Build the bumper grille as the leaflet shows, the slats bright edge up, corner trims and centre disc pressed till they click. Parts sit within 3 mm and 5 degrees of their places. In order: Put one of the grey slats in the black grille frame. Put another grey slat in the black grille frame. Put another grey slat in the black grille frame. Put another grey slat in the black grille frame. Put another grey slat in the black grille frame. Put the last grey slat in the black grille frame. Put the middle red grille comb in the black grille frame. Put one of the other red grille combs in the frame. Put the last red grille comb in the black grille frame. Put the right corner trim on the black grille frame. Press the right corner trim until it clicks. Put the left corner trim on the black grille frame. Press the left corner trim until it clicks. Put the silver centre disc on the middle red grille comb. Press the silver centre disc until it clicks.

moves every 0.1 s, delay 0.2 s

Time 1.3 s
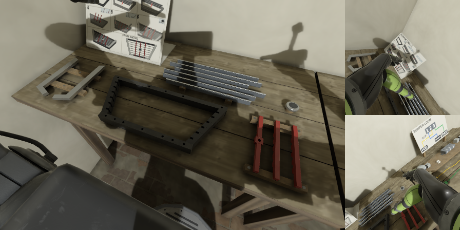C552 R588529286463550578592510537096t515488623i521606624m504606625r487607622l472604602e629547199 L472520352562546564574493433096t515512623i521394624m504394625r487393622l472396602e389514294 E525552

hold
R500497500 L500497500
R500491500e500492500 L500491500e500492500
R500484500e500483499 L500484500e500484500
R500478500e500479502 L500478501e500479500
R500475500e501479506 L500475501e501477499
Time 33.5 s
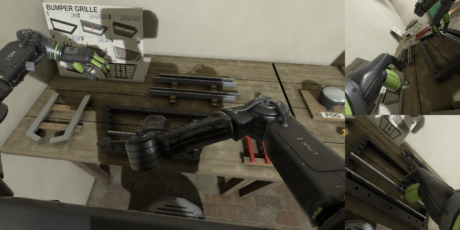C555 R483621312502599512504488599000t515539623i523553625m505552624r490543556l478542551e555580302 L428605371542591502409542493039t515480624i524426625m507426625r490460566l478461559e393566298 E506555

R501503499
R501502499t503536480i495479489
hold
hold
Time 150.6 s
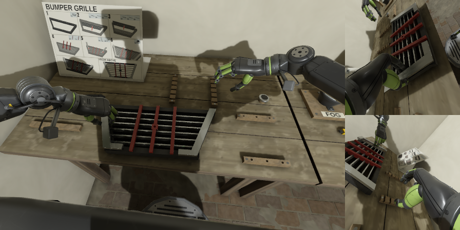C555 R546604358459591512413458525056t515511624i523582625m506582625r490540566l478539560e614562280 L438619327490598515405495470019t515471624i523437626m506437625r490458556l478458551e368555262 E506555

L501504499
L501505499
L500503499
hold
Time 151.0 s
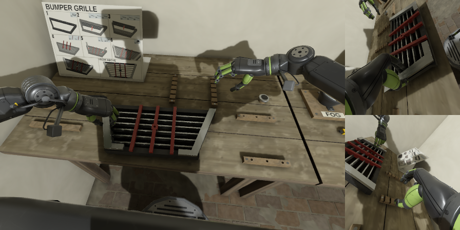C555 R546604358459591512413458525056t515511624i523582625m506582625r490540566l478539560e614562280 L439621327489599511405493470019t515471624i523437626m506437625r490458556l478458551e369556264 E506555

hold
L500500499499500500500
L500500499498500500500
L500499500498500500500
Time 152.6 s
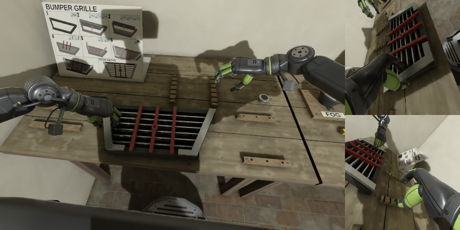C555 R546604358459591512413458525056t515511624i523582625m506582625r490540566l478539560e614562280 L439622327490599508405492470033t515477624i524429625m506430625r490459564l478461557e370557265 E506555

L500493496501500498500l501500501
L500496495501500497500l500500501
L501498495500500496500l500500501
L500499495500500496500
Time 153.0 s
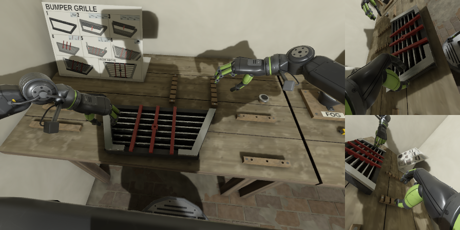C555 R546604358459591512413457525056t515511624i523582625m506582625r490540566l478539560e614562280 L439619327491599509405494470033t515477624i523429625m506430625r490460566l479461559e369556264 E506555

L500499496501500496500
hold
L500499498500500499500
hold
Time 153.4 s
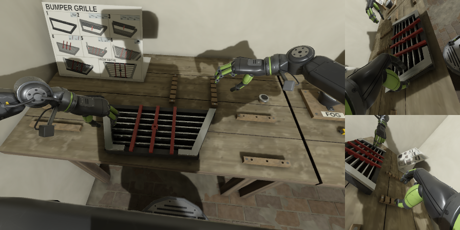C555 R546604359459591512413458525056t515511624i523582625m506582625r490540566l478539560e614562280 L439618325497599510405500470033t515477624i523429625m506430625r490460566l479461560e368554261 E506555

Lt500495500i500504500m500504500
hold
Lt500495500i500504500m500504500
Lt500495500i500504500m500504500
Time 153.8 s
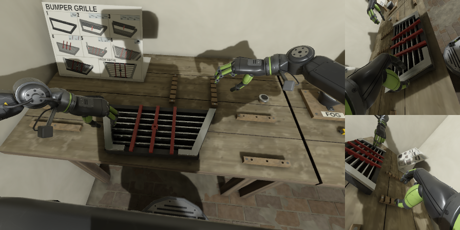C555 R546604359459591512413458525056t515511624i523582625m506582625r490540566l478539560e614562280 L439618325498600509405501470029t515475625i523431625m506432625r490460566l479461560e368554260 E506555

Lt500496500i500504500m500504500
Lt500496500i500504500m500504500
Lt500496500i500504500m500504500
Lt499495500i500504500m500504500
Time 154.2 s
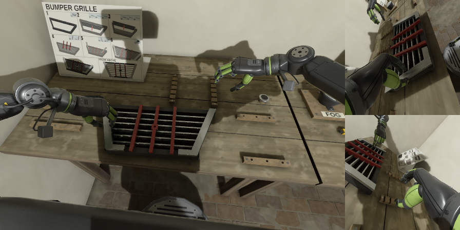C555 R546604359459591512413458525056t515511624i523582625m506582625r490540566l478539560e614562280 L439618325498600509405501470019t515470625i523436625m506436625r490460566l479461560e368554260 E506555

Lt499495500i500504500m500504500
Lt500496500i500504500m500504500
Lt500498499i500501500m500501500
Lt501492497i499504499m500504498r500500499l500500499
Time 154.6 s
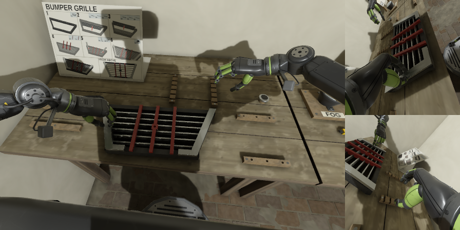C555 R546604359459591512413458525056t515511624i523582625m506582625r490540566l478539560e614562280 L439618325498600509405501470009t515464625i524441625m506441625r490460566l479461560e368554260 E506555

Lt500497499i500501500m500501500r499500500l501500500
Lt501492498i500504499m500504499r500500498l500500498
Lt501488496i499506498m499506498r500500497l501500497
Lt501487495i499507498m499506497
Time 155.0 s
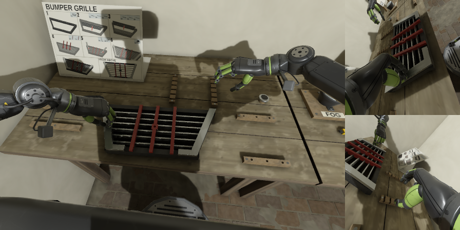C555 R546604359459591512413458525056t515511624i523582625m506582625r490540566l478539560e614562280 L439618325498600509405501470000t515458623i523444625m506445624r490460565l479461559e368554260 E506555

Lt499507502i500499501m500498501r500500502l500500502
Lr500500502l500500502
Lr500500502
L501500498r500500501l500500501
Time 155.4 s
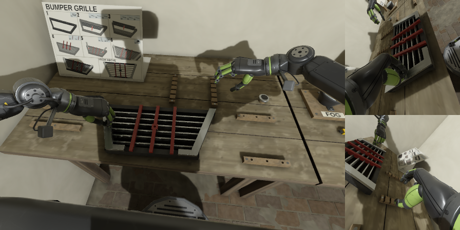C555 R546604359459591512413458525056t515511624i523582625m506582625r490540566l478539560e614562280 L439618325498600509405501470000t515455622i523446625m506447624r490460563l479461557e368554260 E506555

hold
hold
hold
L500502499
